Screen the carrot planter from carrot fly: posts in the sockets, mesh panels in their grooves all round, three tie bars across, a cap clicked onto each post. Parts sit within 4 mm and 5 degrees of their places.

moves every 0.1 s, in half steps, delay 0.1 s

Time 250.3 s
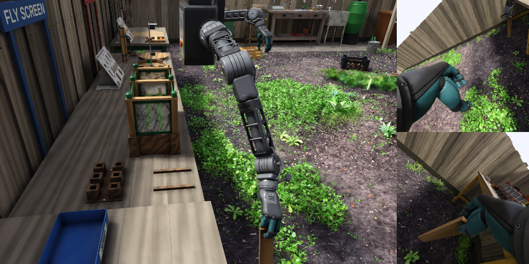C528 R559676415486597480503481402005t514537624i524557625m505558624r490543556e534560490 L604586700500600500440500580044t515483624i524424625m506423626r490460566e519550772

hold
hold
R500504500 L500504500
R500510500e500510500 L500510500e500510500
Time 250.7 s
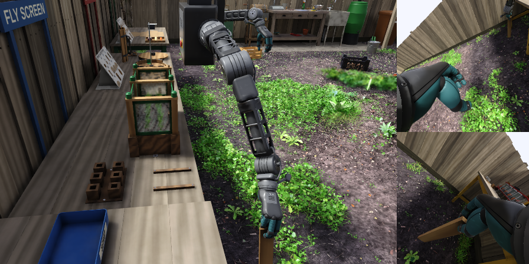C528 R559676415486597480503480402005t514537624i524557625m505558624r490543556e534560490 L604587700500600500440500580044t515483624i524424625m506423626r490460566e519550772

R500518500e500518500 L500518500e500520500
R500524500t508544472i494472485e498524500 L500526500e500528500
R500530500e498530500 L500532500e500532500
R500538500e500538500 L500538500e500538500
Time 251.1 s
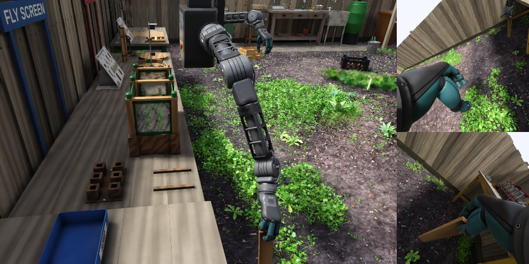C528 R559681415486597480503480402005t514537624i523557625m505558624r490543556e534565490 L604592700500600500440500580044t515483624i524424625m506423626r490460566e519554772

R500544500e502544500 L500544500e500542500
R500550498e504550501 L500550500e500544500
R500554498e502554502 L500554500e500548500
R500550500e500550500 L500552500e500548500
